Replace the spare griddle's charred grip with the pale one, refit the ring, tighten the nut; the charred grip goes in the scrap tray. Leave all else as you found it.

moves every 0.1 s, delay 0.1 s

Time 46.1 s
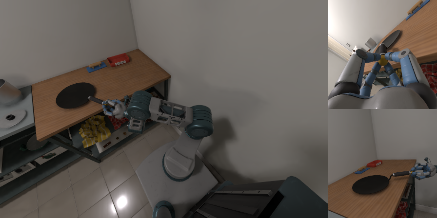C555 R406654368409500542504599509018t500481656i522500656m500519656r483500656e478596321

R500499500550500478500e496504500
R500499500545500480500e496504500
R500499500537500483500
R500500500526500488500
R501498499513500495500
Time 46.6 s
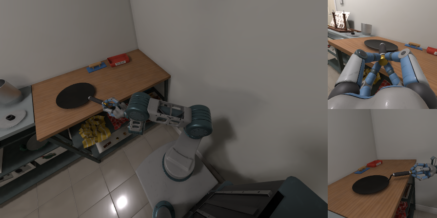C555 R406654368409500542535553577018t500481656i522500656m500519656r483500656e476597321

R502498499
R503499498500500500500
R503499498
hold
hold
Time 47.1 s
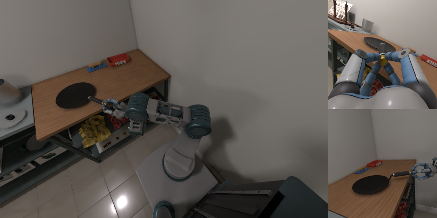C555 R407654368409500542538542583018t500481656i522500656m500519656r483500656e476598321

R500499500
hold
R501499500
R505499498e508497498
R511499495e514496496
R514498495493501502500e513493494
R512499497485503503500t500513494m500476486r521500488
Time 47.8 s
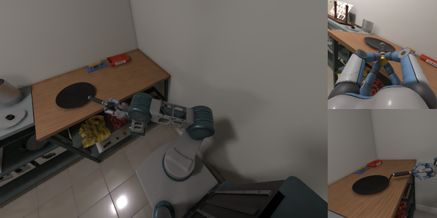C555 R410653366409500542538543582018t500481656i522500656m500519656r483500656e479597320

R508499501475507505500t500510496i480500490m500481490r516500492
R505497504468510507500t500512495i478500488m500478488r519500490
R503496505464511509500t500514493i475500486m500476486r521500488e501469494
R502497506464513510500t500515492i474500485m500475485r523500486e502470496
R502497506464515511500
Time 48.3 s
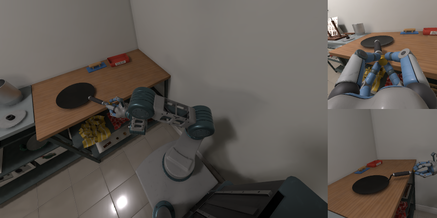C555 R414652368415513551539581544019t500481656i522500656m500519656r483500657e482586317

R503495506465516512500r522500487
R503496506466517513500
R502496506467518514500
R502496506468520514500
R502496506469521514500
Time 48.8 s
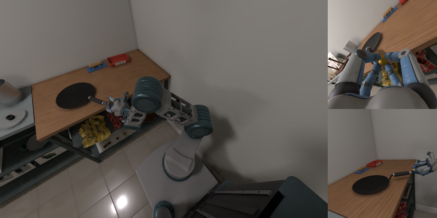C555 R415651372428529562519595477018t500481656i522500656m500519656r483500656e488573316

R502497507471520512500
R501497510472520509500e516487505
R501498513474517502500
R501499515477512496500
R499500517480507489500
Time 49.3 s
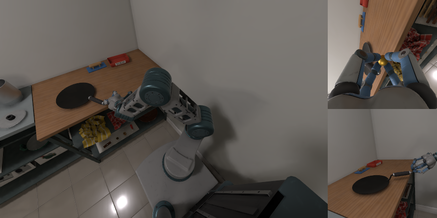C555 R416651377445553565489572432018t500481656i522500656m500519656r483500656e496567318

R499501518482502485500
R499501517482499484500
R499501518483498484500
R498501518483498484500
R498502518483498484500
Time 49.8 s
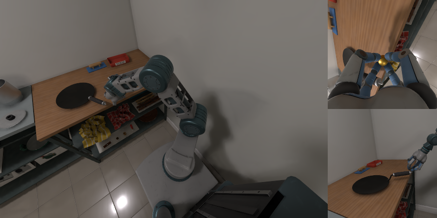C555 R416652385464582544503548412018t500481656i522500656m500519656r483500656e496563329

R499503518483498484500
R499503518483498484500
R499503518483498484500
R499505518483498485500
R500511515485499488500
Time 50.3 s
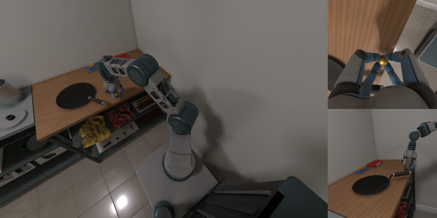C555 R416654394490598515516516403018t500481656i522500656m500519656r483500656e482570344

R500518511489499491500
R500518506494500495500
R500514503498500498500e494513506
R501508501
hold
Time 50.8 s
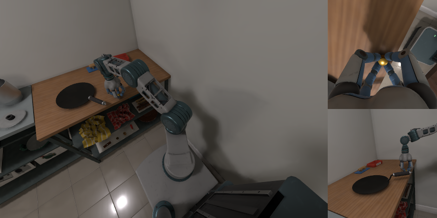C555 R416661398501600501519500402018t500481656i522500656m500519656r483500656e471580354

hold
R500499500
hold
Rt500509496i483500492m500484492r513500493
Rt500501499i497500499m500497499r502500499
Rt500498500i502500500m500502500r498500500
Rt500496500i504500500m500504500r496500500
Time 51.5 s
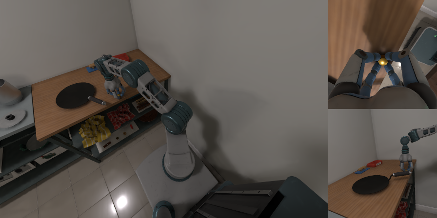C555 R416662397501600501519501402021t500480657i523500657m500520657r482500657e471581354

Rt500492500i508500500m500508500r489500500
Rt500491500i509500500m500510500r488500500
Rt500494501i505500501m500507501r491500501
Rt500497501i500500501
hold
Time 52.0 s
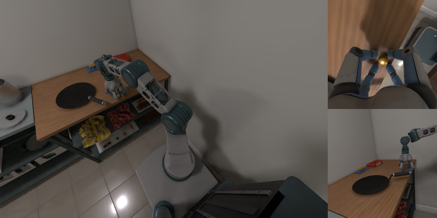C555 R416661398501600501519501402041t500470657i531500658m500530657r470500657e471581354

Ri499500500
R500497500
R500490500
R500484498502500501500
R500480494506501505500
R501482489510501509500
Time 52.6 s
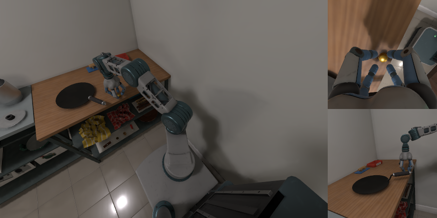C555 R416657397499600503518503402041t500470657i531500658m500530658r470500658e472579353

R502488485514502512500
R502495482516502514500
R502497481517502515500
R502497482517502515500
R502498482517502515500
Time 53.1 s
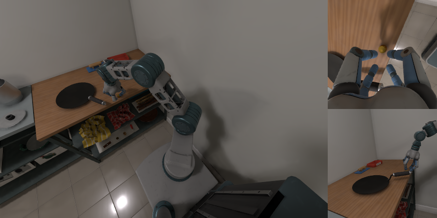C555 R416652390477593530511533406041t500470657i531500658m500530658r470500658e488566339

R501498482517501516500
R501498482517501516500e517497474
R501499482517501516500e511501475
R501499482516501516500e506504476
R500500483516499515500
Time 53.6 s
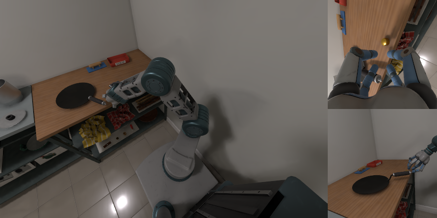C555 R416651381455570556495560420041t500470657i531500658m500530658r470500658e498563325

R500500484517496514500
R498501485519492513500
R496502486519488510500
R495504488520484507500
R495506490521482504500
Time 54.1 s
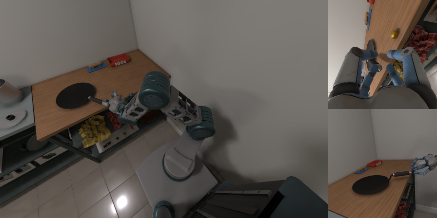C555 R415650373434538565489580441041t500470657i531500658m500530658r470500658e495569316

R494506491522482503500
R493506493523482503500
R493506493523483503500
R494506495522485503500
R495505496519488503500
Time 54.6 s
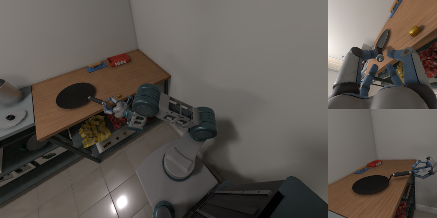C555 R411652368414511550498597475041t500470657i531500658m500530658r470500658e487583317

R497504498513492503500
R498502499508495502500
R499501500504498501500
hold
hold
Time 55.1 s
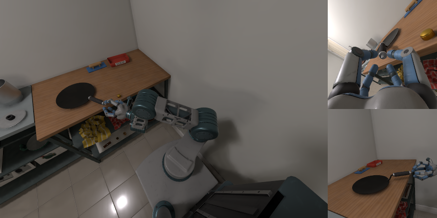C555 R410654366409500541497600492041t500470657i531500658m500530658r470500658e484593320

hold
R496500503500500501500t500502499i497500499m500497499r503500499
R491500505t500506498i491500497m500491497r509500497
R486500507t500503499i495500498m500495498r505500498
R484500507t500506498i490500496m500490496r510500496
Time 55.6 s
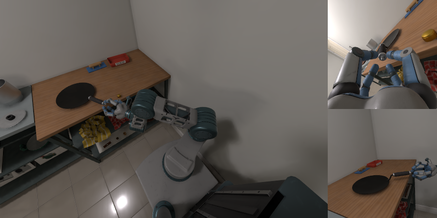C555 R407654368409499541496600492033t500473656i526500656m500526656r474500656e483594321

R486500507t500498502i503500502m500504502r496500502
R489500505
R494500503t500496502i506500503
hold
hold
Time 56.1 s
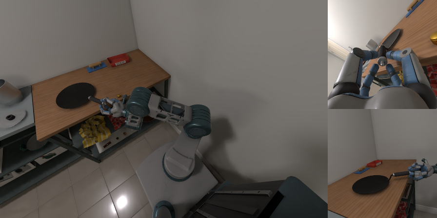C555 R402654370409499541496600492036t500472658i527500657m500528657r472500657e478594325

hold
Rt500506500i495500500m500495500r505500500
hold
Rt500506500i495500500m500495500r506500500
Rt500506500i495500500m500495500r506500500
Rt500506500i495500500m500495500r505500500
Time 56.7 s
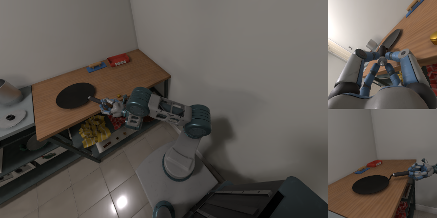C555 R402654370409499541496600492026t500478658i523500658m500523658r477500658e478594325

Rt500501500i495500500m500494500r501500500
Rt500504497i494500497m500494497r507500497
Rt500509495i488500494m500488493r513500493
Rt500511495i486500492m500485492r516500492
Rt500508496i490500494m500489494r512500494
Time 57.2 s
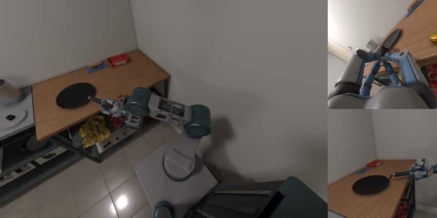C555 R402654370409499541496600492021t500480657i520500657m500521657r480500657e478594325

R503500498t500507497i490500495
R508500496m500489495
R515499493
R519499491
R518499493496501500500t500508496i489500495m500488494r512500494
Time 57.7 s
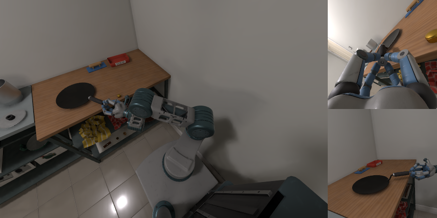C555 R406653368409500541496600492021t500481657i520500657m500521657r480500657e481594323

R514498498490505498500m500487494
R509496503484510497500t500509496i487500494r514500493e511471491
R506495506480513496500m500485493e514464491
R506494508477516496500t500510495i485500493m500484492r516500492e513463491
R506495508477517497500e513468492
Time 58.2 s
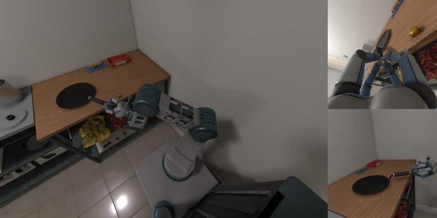C555 R412652369416514553497595469020t500481657i520500657m500520657r480500657e487584318

R505495509478518497500
R506494510479518496500
R506495512479517494500
R507496513480515492500
R509497516481512489500
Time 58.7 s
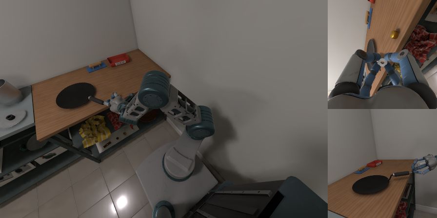C555 R416651375437543565487577437020t500481657i520500657m500520657r480500657e495569317

R509498518482507486500
R510499519483502484500
R509499519483499484500
R509500520483499484500
R509500521483498484500
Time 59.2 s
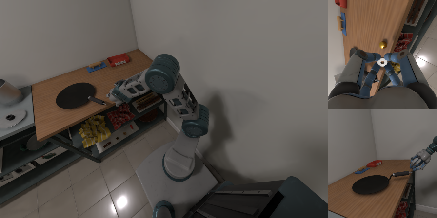C555 R421651384457575551499556417020t500481657i520500657m500520657r480500657e501560326

R510501521483498484500
R510501520483498484500
R509501520483498485500e484515528
R509501521483498485500
R510502521484498485500
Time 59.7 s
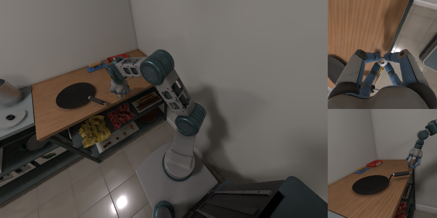C555 R427651394480595523514526405020t500481657i520500657m500520657r480500657e496563339

R508502518485498486500
R506502514487499489500
R505501510491500492500
R503501506495500496500
hold
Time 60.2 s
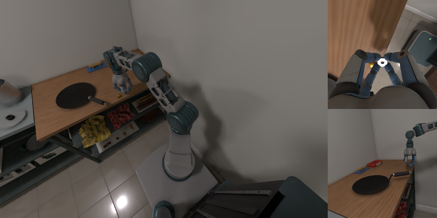C555 R431652401499600501519501402020t500481657i520500657m500520657r480500657e485572353

R501500500
hold
hold
R494501499
R487503497
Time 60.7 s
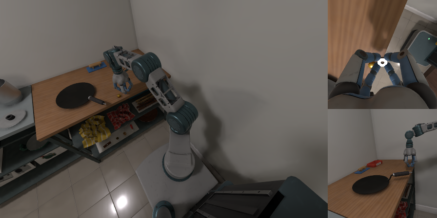C555 R431652401500600500519500402020t500481657i520500657m500520657r480500657e484573354

R479504495501500499500
R474505494
R473508494
R477511495
R487511497
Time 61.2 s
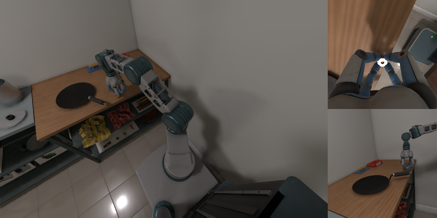C555 R419655398501600501519501402020t500481657i520500657m500520657r480500657e475577353

R495509499t500509496m499483491
hold
hold
hold
R500500500t500507497i489500495m499488494r512500494
Rt500502499i496500498m500496498r504500498
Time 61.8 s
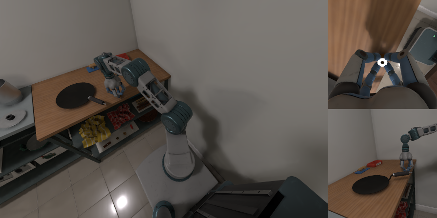C555 R417659398501600501519501402021t500481657i520500657m500520657r480500657e472579354

Rt500499500i501500500m500501500r499500500
Rt500497500i503500500m500503500r497500500
Rt500495500i505500500m500505500r495500500
Rt500482500i518500500m500518500r483500500
Rt500480500i520500500m500520500r480500500
Ri516500500m500515500r484500500
Ri508500500r492500500
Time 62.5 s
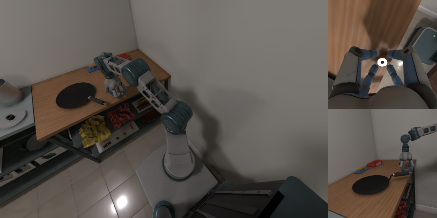C555 R417658398500600501519501402052t500464657i534500657m500535657r466500657e472579354

hold
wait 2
R500499500
R500492500
R500483500
R498468498500503500500
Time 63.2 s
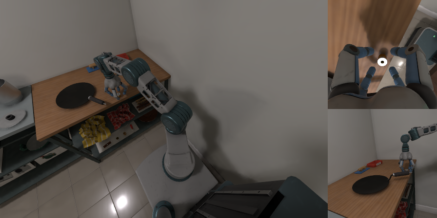C555 R417657398500600501519501402065t500457657i542500657m500542657r458500657e472578353

R495458495500508500500
R485464487500522500500
R476479479500536500500e483501490
R470491474499544500500
R470495474499545500500
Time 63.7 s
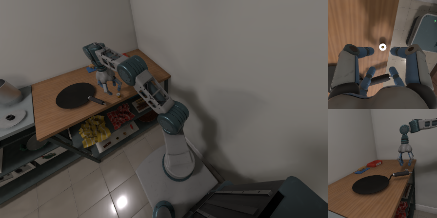C555 R411641393500600501489501401065t500457657i542500657m500542657r458500657e469575350

R470496474500545500500
R470496474500544500500
R473497476500542501500
R477497480500538501500e482503491
R482497485499527500500e486500493
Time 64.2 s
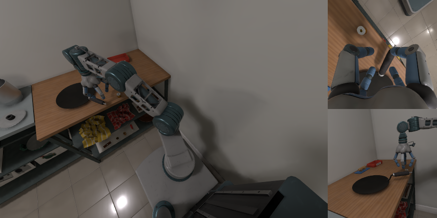C555 R396639380500600501421501439065t500457657i542500657m500542657r458500657e459577344

R487498489499517500500e491499496
R495499496500508500500e497502498
Re500502499
R500500500500500500500
hold
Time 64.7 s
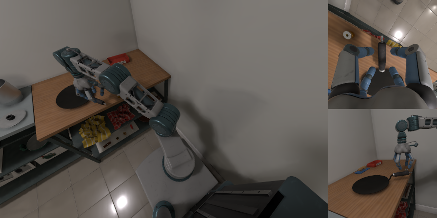C555 R390638375500600500407500464065t500457657i542500657m500542657r458500657e454578341

hold
hold
R499507502
R498514504500500501500
R498522504
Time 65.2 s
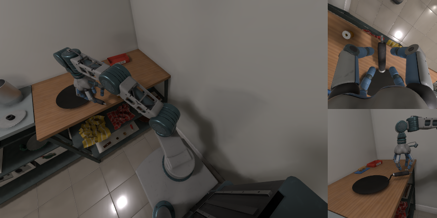C555 R390640375500600500407500464065t500457657i542500657m500542657r458500657e454578341

R499526502
R499525500
R500519500
R500510500
hold
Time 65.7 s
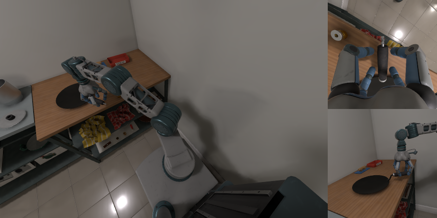C555 R390652376500600500407500464065t500457657i542500657m500542657r458500657e454581343

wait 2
Rt500504500i496500500m500496500r505500500
hold
Rt500504500i496500500m500496500r505500500
Rt500504500i496500500m500496500r505500500
Rt500504500i496500500m500496500r505500500
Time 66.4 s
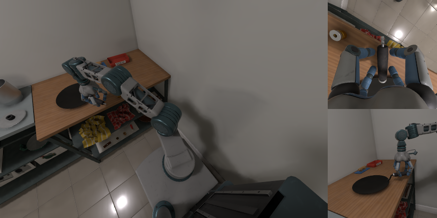C555 R389652376499600500407500464058t500461657i539500657m500539657r462500657e454581343

Rt500504500i496500500m500496500r505500500
Rt500504500i496500500m500496500r505500500
Rt500504500i496500500m500496500r505500500
Rt500504500i496500500m500496500r505500500
Rt500504500i496500500m500501500r500500499
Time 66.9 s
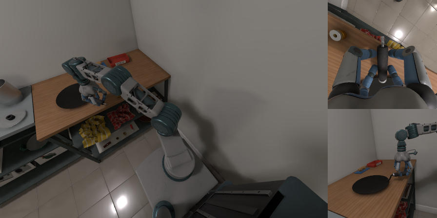C555 R389652376499600500407500464047t500467657i534500657m500534657r469500658e454581343

Rt500501500i501500500m500501500r499500499
Rt500504498i492500497m500491497r510500496
Rt500509496i483500493m500481493r519500493
Rt500514494i476500490m500475490r524500490
R502500499i478500491m500478491
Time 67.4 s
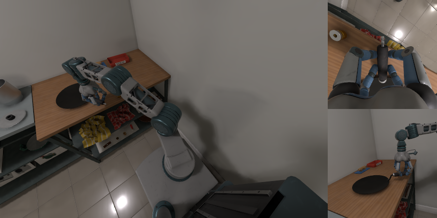C555 R389652376499600500407500464041t500471656i530500657m500531657r472500656e454581343

R508500496t500512495i479500491
R516499493
R526499489
R533499485
R537499483
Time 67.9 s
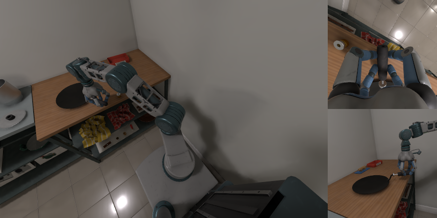C555 R397652373499600501407500464040t500471656i530500656m500530657r472500656e460577342

R538499483
R538499483
R538498483
R537496483
R535491487499502499500
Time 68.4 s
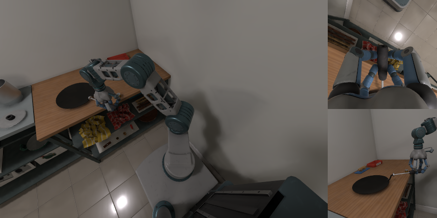C555 R417652364499600501407499464040t500471656i530500656m500530657r472500656e479565337

R525478501500510500500
R516468519500520500500
R512476537501532501500
R514490548502540502500
R516497553502545503500e504509519
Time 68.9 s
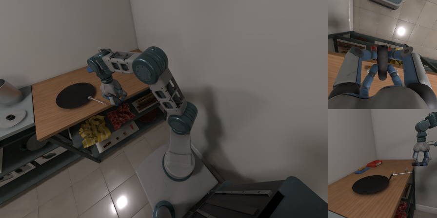C555 R428641372498600502400498499040t500471656i530500656m500530657r472500656e491559336

R516498553502546503500
R517498553502546504500
R516498552502545505500
R516498553502545505500
R516499552501545505500
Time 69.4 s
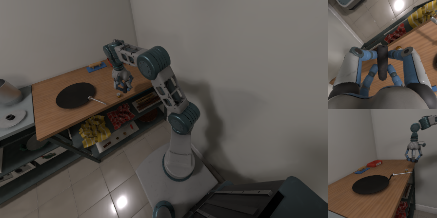C555 R437640399496600508432491573040t500471656i530500656m500530657r472500656e493563346

R515499552501545506500
R516498552501545507500
R516498549501542507500m499478490r521501491
R513498544501537506500
R510498533501528505500
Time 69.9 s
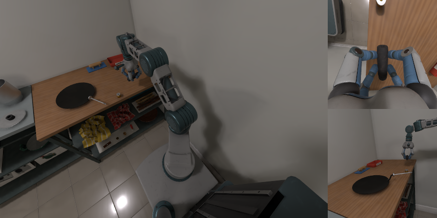C555 R445639426493599513505488599040t500471656i530500656m500530657r472500657e492570358

R506499520501518504500
R503499509501509502500
hold
hold
R500500500
